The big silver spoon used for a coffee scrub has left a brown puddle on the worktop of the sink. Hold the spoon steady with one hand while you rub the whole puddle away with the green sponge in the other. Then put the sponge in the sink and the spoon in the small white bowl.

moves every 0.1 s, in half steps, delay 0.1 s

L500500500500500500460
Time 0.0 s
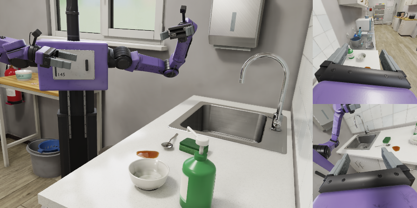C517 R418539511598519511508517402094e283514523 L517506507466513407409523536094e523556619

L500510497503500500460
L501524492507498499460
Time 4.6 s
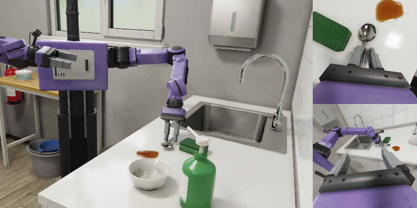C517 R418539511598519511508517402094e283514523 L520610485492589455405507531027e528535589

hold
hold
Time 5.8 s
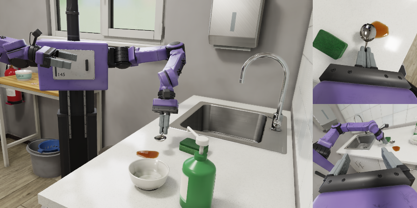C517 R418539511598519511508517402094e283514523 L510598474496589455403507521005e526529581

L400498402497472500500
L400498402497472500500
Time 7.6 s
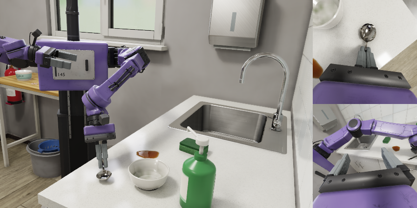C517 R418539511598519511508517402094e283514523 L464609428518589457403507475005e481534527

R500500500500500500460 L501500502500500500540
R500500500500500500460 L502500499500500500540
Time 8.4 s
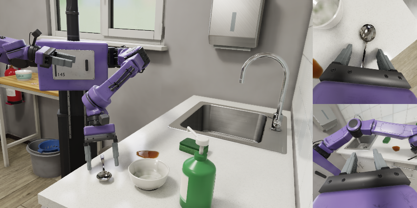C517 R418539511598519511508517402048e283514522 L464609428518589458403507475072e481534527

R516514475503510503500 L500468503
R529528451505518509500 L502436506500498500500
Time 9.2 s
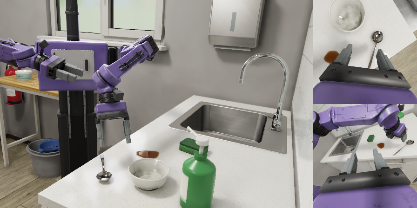C517 R430551489595529486479524405048e296514510 L475591436521589459406506466072e490522534

R564568385512546516500e606502444 L628488576501470504500
R563568386512546516500e614494453 L628490576501470504500
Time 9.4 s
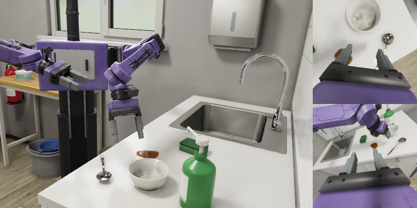C517 R436556480591534476467526409048e303515504 L485590441523589460409505459072e497520539

R563568386512546516500e620492461 L631492576500470503500
R563568386510546518500e627494468 L631492576500468503500
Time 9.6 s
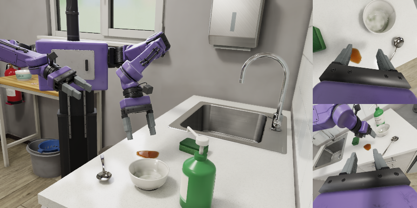C517 R441562471586539467455527415048e312515500 L495589447525589462413504451072e503518544

R562566386512546519500e632496477 L631492576501468504500
R561568388512546519500e637500486 L627492575501468504500
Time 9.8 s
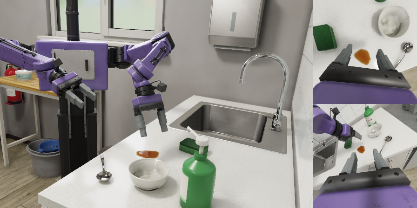C517 R446568462579545458443527422048e322514497 L506588453527589464417503444072e508517550

R558566390512546516500e641508493 L623496573501470504500
R555570393512544516500 L620502570500470503500
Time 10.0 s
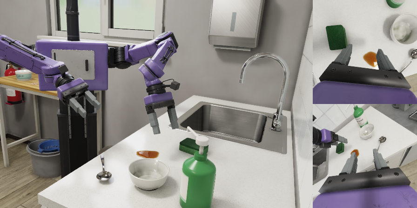C517 R451573453571550450433527431048e332514496 L516588459529590467422502437072e513517556

R552570398512544516500 L615512564500470503500
R547574405510544518500 L603530553500468503500
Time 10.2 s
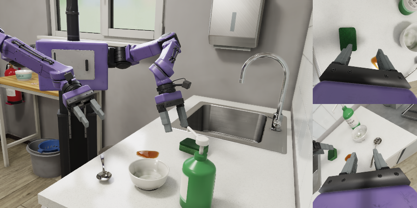C517 R455579444562555444424526440048e344515495 L526588465531590469428501431072e516518562

R542578418509544516500 L584546541501470502500
R531584435509542516500 L557554525501476502500
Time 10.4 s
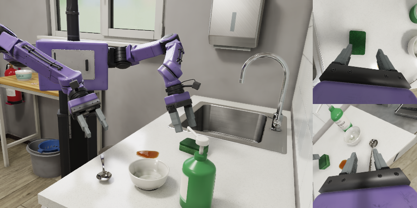C517 R459585437552560439416523451048e355518496 L534590469532590472434500425072e519519565

R520586453509538513500 L533550511501482502500
R509576474508530512500 L514534504
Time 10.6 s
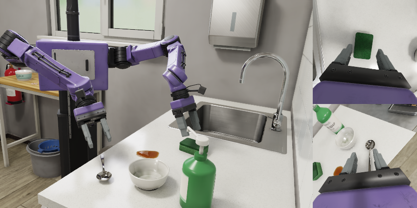C517 R462594431540564435409520464048e368527498 L539596471534591475440500420072e520522566

R502558487505522509500
R499534496
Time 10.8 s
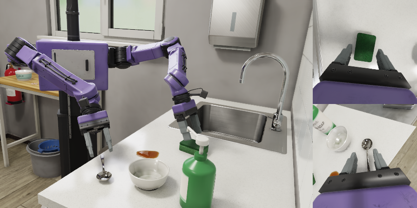C517 R463598429535566434407519469048e371530499 L540598471534591476442500419072e520523565

R497516500
hold
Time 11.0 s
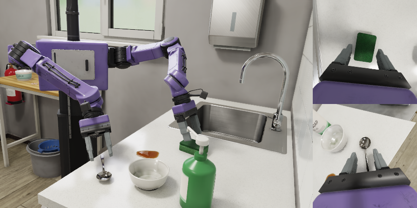C517 R463601429532567433405517473048e374533501 L540598471534591476442500419072e520523565

R499502498500502500500
hold
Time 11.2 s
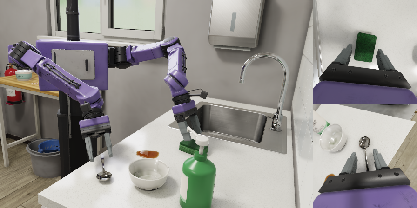C517 R462601429531567433405517473048e375534501 L540598471534591476442500419072e520523565

R500500500
hold
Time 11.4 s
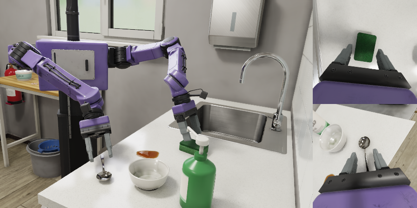C517 R462601429531567433405517473048e375534501 L540598471534591476442500419072e520523565

R501504502500500500479 L500504500500500500510
R506512500500498500500 L502514499
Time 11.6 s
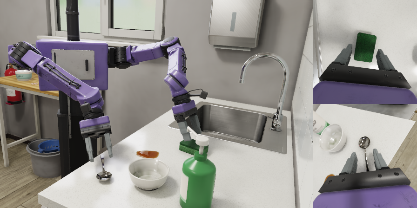C517 R463601429531567433405517474048e375534501 L540598471534591476442500419073e520523565

R508520501 L505528496
R511526501 L506542495500502500500
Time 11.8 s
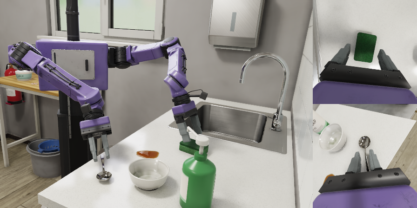C517 R463602429531567433405517473027e375535501 L540599471534591476442500419082e520523565

R510528502 L508546493
R507526502 L506542495
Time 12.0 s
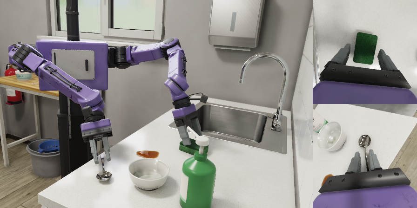C517 R464604429531567433405517473027e376537501 L540602471534591476441500419082e519524564

R504520502 L505532496
R500512500
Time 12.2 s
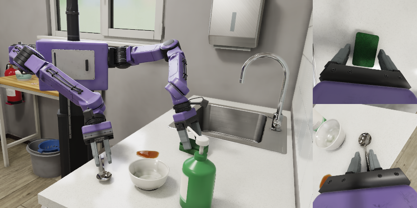C517 R464607429531568433405517473027e377538502 L541606470534591476441500419082e519526562

L500508500
hold
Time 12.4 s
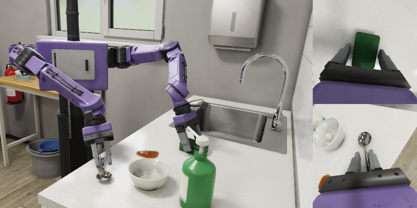C517 R465608429531567433405517473027e378540502 L541607470534591475441500419082e519527562

hold
hold
